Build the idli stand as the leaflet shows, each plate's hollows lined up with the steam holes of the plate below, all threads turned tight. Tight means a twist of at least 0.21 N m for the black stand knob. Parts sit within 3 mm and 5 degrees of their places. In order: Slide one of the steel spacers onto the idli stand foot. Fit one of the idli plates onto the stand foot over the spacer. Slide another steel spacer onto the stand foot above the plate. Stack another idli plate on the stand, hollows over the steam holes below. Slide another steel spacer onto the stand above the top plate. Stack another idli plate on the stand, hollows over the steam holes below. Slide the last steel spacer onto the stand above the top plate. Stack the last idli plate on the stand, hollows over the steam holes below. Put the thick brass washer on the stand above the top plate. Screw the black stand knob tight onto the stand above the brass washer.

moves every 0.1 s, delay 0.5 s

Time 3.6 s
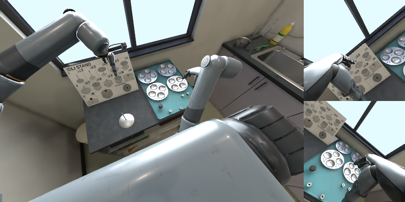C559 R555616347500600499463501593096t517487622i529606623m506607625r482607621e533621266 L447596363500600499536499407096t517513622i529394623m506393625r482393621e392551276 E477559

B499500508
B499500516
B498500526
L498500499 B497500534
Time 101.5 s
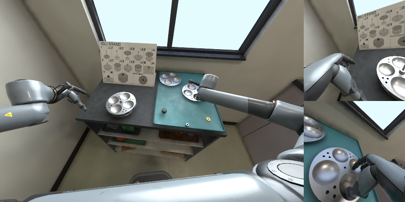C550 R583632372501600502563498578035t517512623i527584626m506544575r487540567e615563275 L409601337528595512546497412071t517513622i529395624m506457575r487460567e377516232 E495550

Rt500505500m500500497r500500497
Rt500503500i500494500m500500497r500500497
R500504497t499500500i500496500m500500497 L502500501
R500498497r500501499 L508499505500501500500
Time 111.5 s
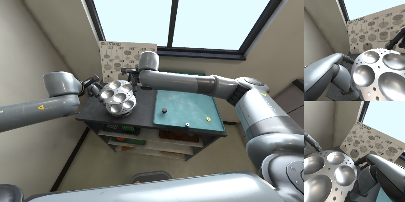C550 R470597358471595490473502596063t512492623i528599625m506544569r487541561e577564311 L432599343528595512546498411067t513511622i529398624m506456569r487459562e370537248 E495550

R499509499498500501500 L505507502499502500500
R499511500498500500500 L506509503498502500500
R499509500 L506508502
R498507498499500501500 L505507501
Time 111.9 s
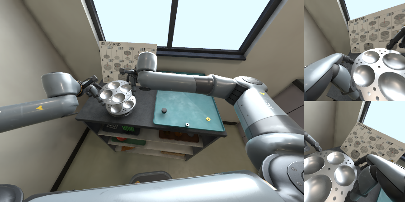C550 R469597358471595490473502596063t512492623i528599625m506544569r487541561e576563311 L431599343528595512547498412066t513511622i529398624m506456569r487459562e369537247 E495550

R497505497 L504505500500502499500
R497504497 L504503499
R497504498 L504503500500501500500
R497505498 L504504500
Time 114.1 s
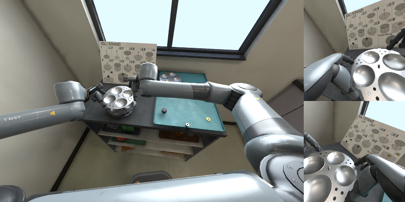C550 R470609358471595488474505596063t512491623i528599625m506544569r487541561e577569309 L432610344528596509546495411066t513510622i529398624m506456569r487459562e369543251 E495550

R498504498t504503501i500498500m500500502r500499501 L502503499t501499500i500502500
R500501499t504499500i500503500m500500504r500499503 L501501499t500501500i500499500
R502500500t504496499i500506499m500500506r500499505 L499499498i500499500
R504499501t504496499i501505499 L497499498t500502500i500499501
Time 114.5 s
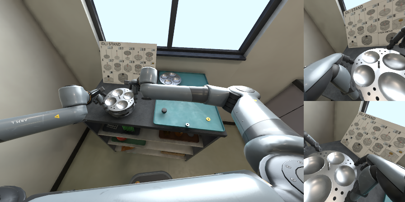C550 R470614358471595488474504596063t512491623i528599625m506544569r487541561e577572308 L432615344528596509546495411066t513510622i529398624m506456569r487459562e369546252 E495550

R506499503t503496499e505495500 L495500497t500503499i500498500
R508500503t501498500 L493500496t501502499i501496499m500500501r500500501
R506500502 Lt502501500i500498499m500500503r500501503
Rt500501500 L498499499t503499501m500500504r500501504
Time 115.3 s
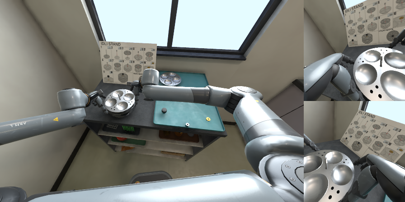C550 R472616359470595488474504596072t517486622i529605624m506544575r487540566e579571308 L430617342528595509545495411072t513514621i529394623m506457569r487459562e369545249 E495550

R508483501500499500500t500506502i500497501 L494483498
R520480500501496499500t499512502i499492501 L486477495
R532481498501493499500t499514502i499489501 L477475492
R543486495502489498500i499488500 L469476490
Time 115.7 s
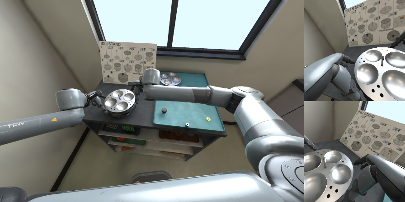C550 R473616359470595488474504596071t517487621i529605624m506544575r487540566e579571307 L429617342528595509545495411071t516513622i529394624m506457574r487460566e369545249 E495550

R551491492502486498500t500506500i499489500e543479475 L466479490
R554494490502485498500i499489500e542475471 L471484492
R553495489502485498500t500489498i499488500 L480489495
R552496486502485498500t500487498i499489500 L489495498
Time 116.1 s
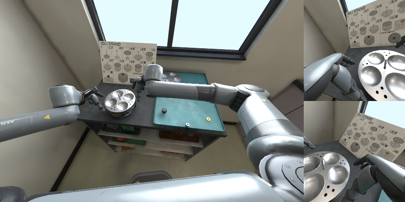C550 R477611359471595487471504596064t517492623i529601625m506544575r487540566e583568306 L426611341528595509545496411070t517513622i529396624m506457575r487460567e369539245 E495550

R552498482502485498500i499488500
R550502478502485498500t500506501i500498500
R547507474502485498500t500520502i499490498m500500498r500500498
R542513469501485497500t500503500i500496500m500500501r500500501
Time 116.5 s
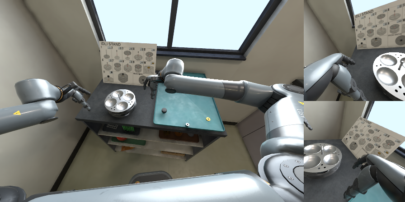C550 R497606356476596486454501589044t517504625i527586625m506544575r487540566e600560296 L412602338529595510545496411070t517513622i529396624m506457575r487460567e372527233 E495550

R538518465501485497500t500502498m500500501r500500501
R534523463502485498500t500503499m500500501r500500501
R532525463502485498500t500508499
R530525464501485498500t500511500
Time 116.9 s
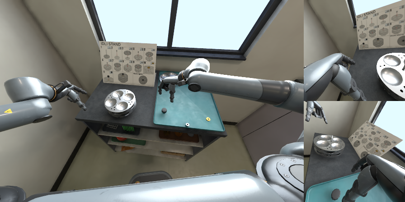C550 R519605348482597486436499577048t517494624i526573625m506544575r487540566e613549279 L410601338529595510545496411070t517513622i529396624m506457575r487460567e372525231 E495550

R527522467501487498500t500511500
R521517475501490498500t500512500
R514512483500493499500t500504500i499495499
R507506491t501514497i499484495m500500497r500500498
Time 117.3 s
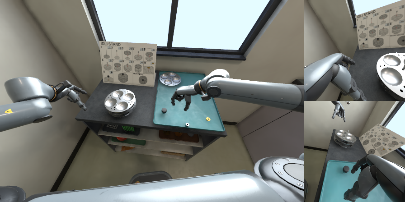C550 R536612333488598486421499561036t517503624i526569625m506544575r487540567e619539263 L410601338529595510545495411070t517513622i529396624m506457575r487460567e372525231 E495550

Rt500503500i500501500m500500499r500500499 L500500500
Rt500506499i500501500
Rt500498501i501510502m500500502r500500501
Rm500500501
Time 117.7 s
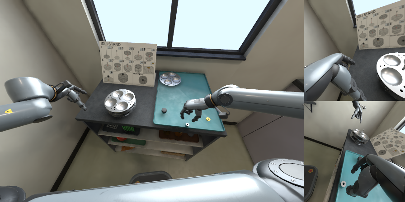C550 R547622320494599488411500545023t517517624i526569625m506544575r487540567e619532254 L410601338528595510545496411070t517513622i529396624m506457575r487460567e372525231 E495550

hold
hold
hold
R498505500t500501500i500499500
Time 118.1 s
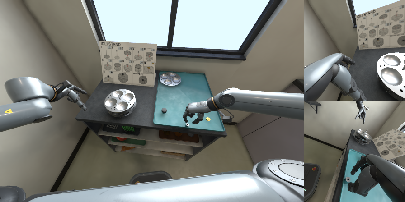C550 R549623317494599487410500543013t517524623i525564624m506544574r487540566e619531253 L410601337528595510545496411070t517513622i529396624m506457575r487460567e372525231 E495550

R496510499
R496513499
R497512499t500503500i500499500
R499511499t500505500i500496500
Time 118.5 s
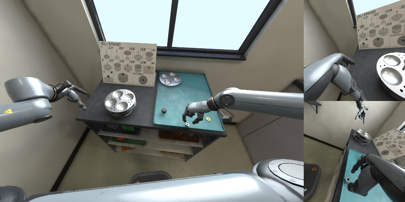C550 R549623317494599487410500543017t517523624i526569625m506544575r487540566e619531253 L410601337528595510545496411070t517513622i529396624m506457575r487460567e372525231 E495550

R500510500501500500500
R500506500t500504500i500496500
Rt500504500i500496500
Rt500504500i500496500
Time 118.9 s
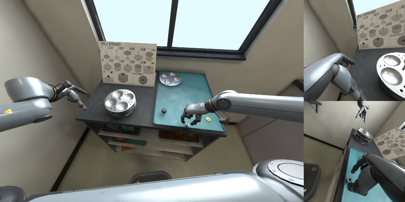C550 R547627317494599487410500543015t517524624i525568625m506544575r487540566e620533255 L410601337528595510545496411070t517513622i529396624m506457575r487460567e372525231 E495550

Rt500502500i500498500
Rt500503499i500497499m500500497r500500498
Ri500498499r500500497
Rt500504499i500497499m500500497r500500497
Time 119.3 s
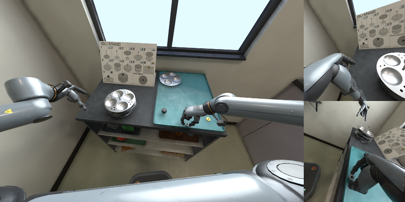C550 R547631317494599487410500543008t517529624i525564625m506544575r487540566e620536256 L410601337528595510545496411070t517513622i529396624m506457575r487460567e372525231 E495550

Rm500500497r500500497
Rr500501498
Rm500500498
R500499500i500497499
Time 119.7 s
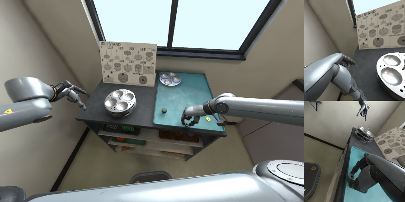C550 R547631317494599488410500543005t517531623i525561624m506544573r487540565e620536256 L410601337528595510545496411070t517513622i529396624m506457575r487460567e372525231 E495550

R500492500
R498483501
R493473505
R485467509
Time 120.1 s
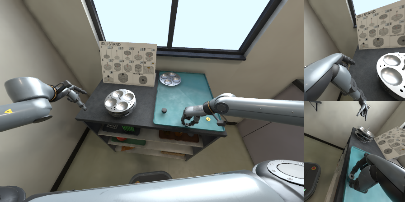C550 R547631317494599488410500543004t516532623i525561624m506544570r487541562e620536256 L410601337528595510545496411070t517513622i529396624m506457575r487460567e372525231 E495550

R474469515
R464474521
R460477525e495523535
R459479525
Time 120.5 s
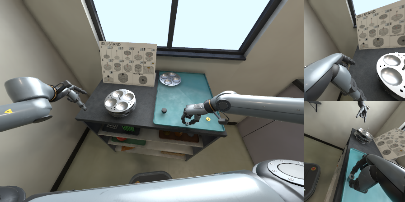C550 R546626317494599488410500543004t516532623i525561624m506544569r487541562e620534255 L410601337528595510545496411070t517513622i529396624m506457575r487460567e372525231 E495550

R458479525
R458479524
R459479524
R459479524t502504499i500497499r500500499
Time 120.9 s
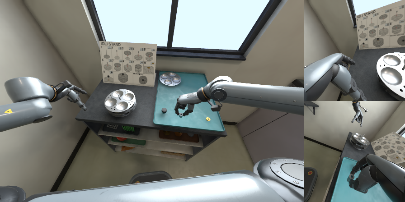C550 R537614324495599487409500543004t516532623i525561624m506544569r487541562e619537260 L410601338528595510545496411070t517513622i529396624m506457575r487460567e372525231 E495550

R459479524m500500499
R459480524i500496499
R457483522501502501500r500500499e467501533
R454486518500504502500t501504499m500500499
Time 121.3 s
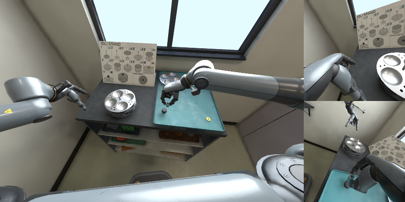C550 R517604336495599487409501542004t516532623i525561624m506544569r487541562e614546278 L410601337528595510545496411070t517513622i529396624m506457575r487460567e372525231 E495550

R452491513500508504500
R451496509500511505500
R450500506500513506500
R451504505500514507500
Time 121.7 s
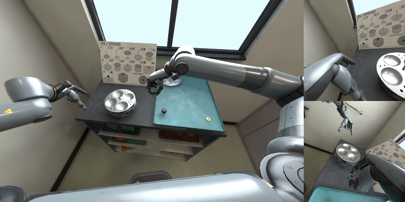C550 R501596345495599487409501542003t517532623i525561624m506544568r487541561e602552295 L410601337528595510545496411070t517513622i529396624m506457575r487460567e372525231 E495550

R453507504500513507500
R458508503500512506500
R468507502500509505500
R479505501501506504500
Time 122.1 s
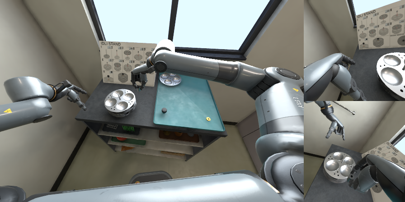C550 R478592353488598487416497554003t517532623i525561624m506544567r487541560e588553306 L410600337528595510545496411070t517513622i529396624m506457575r487460567e372525231 E495550

R490503500
hold
hold
hold
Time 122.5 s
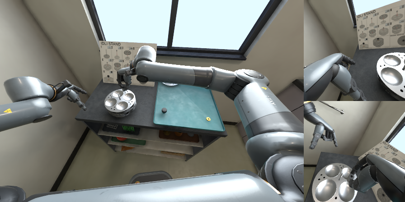C550 R459595355478597489427492568003t517532623i525561624m506544567r487541560e574558313 L410601337528595510545496411070t517513622i529396624m506457575r487460567e373525231 E495550

hold
R497502495499500499500e498496501
R493504490498500498500
R494505491
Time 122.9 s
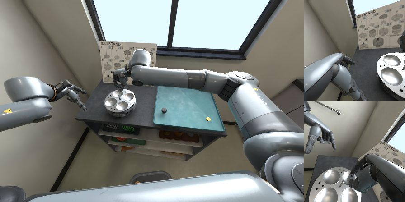C550 R454596355475596490430489571003t517532623i525561624m506544567r487541560e570560314 L410600337528595510545496411070t517513622i529396624m506457575r487460567e372525231 E495550

R497506495
R499505498
R500505499
R500506500
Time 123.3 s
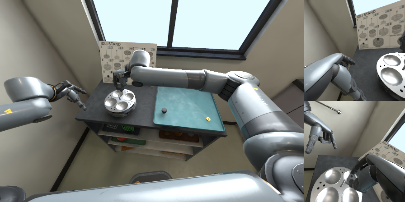C550 R454596354476597489430490571003t517532623i525561624m506544567r487541560e570560314 L410601337528595510545496411070t517513622i529396624m506457575r487460567e372525231 E495550

R500506500
R500504500
hold
hold
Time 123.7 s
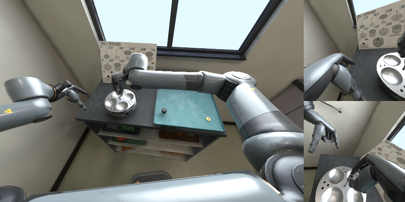C550 R452599352477597489430492571003t517532623i525561624m506544567r487541560e568561314 L410601337528595510545495411070t517513622i529396624m506457575r487460567e372525231 E495550

hold
R500507500
R500514500
R501518500
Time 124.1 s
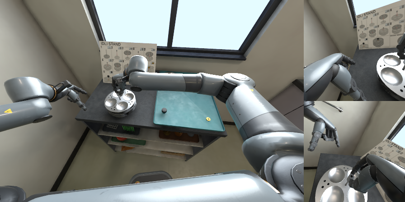C550 R452601352477597489430491571003t517532623i525561624m506544567r487541560e568562314 L410601337528595510545496411070t517513622i529396624m506457575r487460567e373525231 E495550

R501518500
R500515500
R500510500t501503499i500497499
Rt500501500i500499500
Rt500499500i500501500
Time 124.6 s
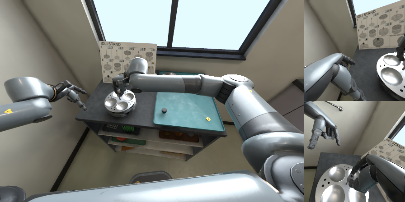C550 R452604352477597488430492571003t517532623i525561624m506544567r487541560e568564314 L410601337528595510545496411070t517513622i529396624m506457575r487460567e372525231 E495550

R500500500t500499500
Rt500498500i500502500
Rt500497500i500503500
hold
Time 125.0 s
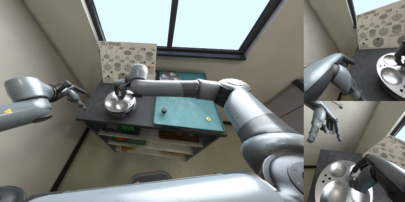C550 R452610352477597489430492571003t517532623i525561624m506544567r487541560e568567313 L410601337528595510545496411070t517513622i529396624m506457575r487460567e372525231 E495550

Rt500497500m500500503r500499503
Ri500502500m500500505r500499505
Rt500498500m500500506
Rr500500503
Rr500500502
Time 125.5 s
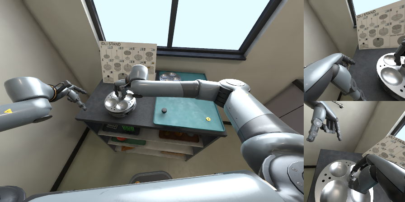C550 R452610352477597489430491571008t517529623i525564624m506544567r487541560e568567313 L410601337528595510545496411070t517513622i529396624m506457575r487460567e372525231 E495550

Rm500500501
R501499500t500496500i500504500m500500501
R502492503t500491500i501509500
R505484507t500497500i500503500
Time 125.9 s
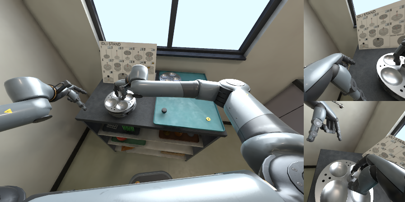C550 R452610352477597489430491571011t517527623i525566624m506544572r487540564e568567313 L410601337528595510545496411070t517513622i529396624m506457575r487460567e372525231 E495550

R510477515t500494500i501506500
R516473522500501499500t500490500i501509500
R525476528500504498500t500489500i501511500e512479500
R533480532501507497500
R539488534501509497500
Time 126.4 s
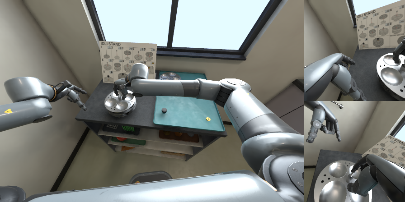C550 R453608353477597489430491571020t517521623i526572624m506544575r487540566e568567313 L410601337528595510545496411070t517513622i529396624m506457575r487460567e372525231 E495550

R541495535500509497500
R542499536500509496500
R541500535501509496500
R542500535501509496500
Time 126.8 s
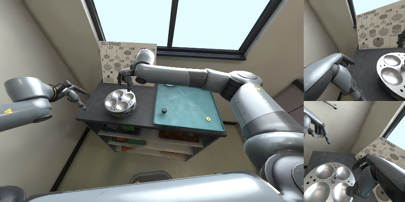C550 R462598363478597490433493573035t517511623i527582624m506544575r487540566e572559313 L410601337528595510545496411070t517513622i529396624m506457575r487460567e373525231 E495550

R542500535501508496500e507493498
R541499535501508497500e506492498
R541499536501509497500
R542501536501509496500
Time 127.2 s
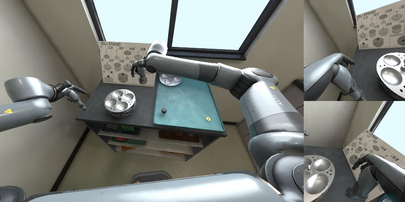C550 R480596378482598493443495582037t517509623i527583624m506544575r487540566e578556311 L410601337528595510545496411070t517513622i529396624m506457575r487460567e372525231 E495550

R541503535501509496500
R539509534501510496500
R538516532501510496500
R534526529502510495500
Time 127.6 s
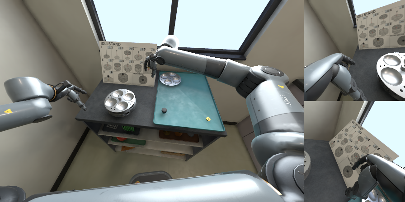C550 R498596393486599496453497588037t517509623i527583624m506544575r487540566e581553310 L410601337528595510545496411070t517513622i529396624m506457575r487460567e372525231 E495550

R530535526502510495500
R523541521502510496500e488513502
R517542515501509497500
R510533509501506497500
